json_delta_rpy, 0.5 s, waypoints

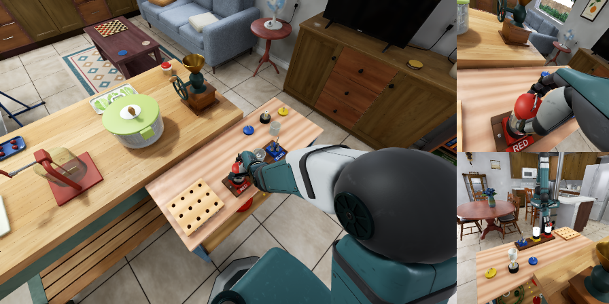R 245 473 134, -20 26 -95, 74 68 3, 49, tips 15 15 124, 24 78 126, 6 79 125. Base. Head 50 57. Camera -15 226 805, 35 42 -84, 77 -64 0

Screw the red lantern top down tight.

{"arm": {"position": {"x": 1.2, "y": -0.8, "z": -0.8}, "rotation": {"roll": 8.0, "pitch": 7.8, "yaw": -10.1}, "grip": 0.61, "thumb": {"thumb_x": -0.1, "thumb_y": -5.1, "thumb_z": 0.2}, "index": {"index_x": 0.1, "index_y": 5.7, "index_z": 0.1}, "middle": {"middle_x": 0.0, "middle_y": 5.7, "middle_z": 0.1}}}
